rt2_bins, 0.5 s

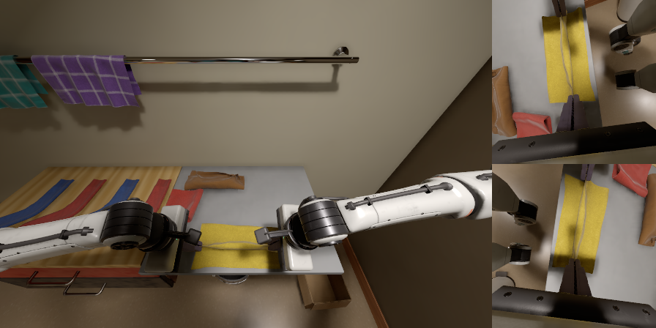R 350 -78 807, 23 17 -96, 97 0 24, 2. L 348 144 806, 24 -17 -96, -97 -1 -24, 2. Base. Head 0 42. Camera 154 0 1303, 74 0 -67, 0 -100 0

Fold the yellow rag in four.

0 122 128 109 128 126 128 255 121 128 109 128 126 128 255 128 128 128 128 128
